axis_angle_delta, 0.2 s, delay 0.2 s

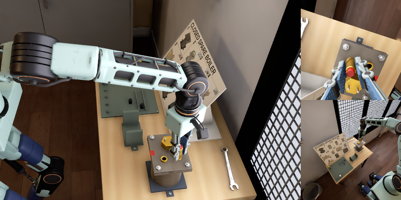R 623 -146 951, 0 0 -100, -79 -62 0, 22. Base. Camera 458 -718 1735, 8 71 -70, 100 -7 5

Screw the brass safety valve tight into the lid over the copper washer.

position: 0.0 0.0 0.0; rotation: 0.01 -0.01 -1.00 49.0; gripper: 0.0
base: 0.0 0.0 0.0
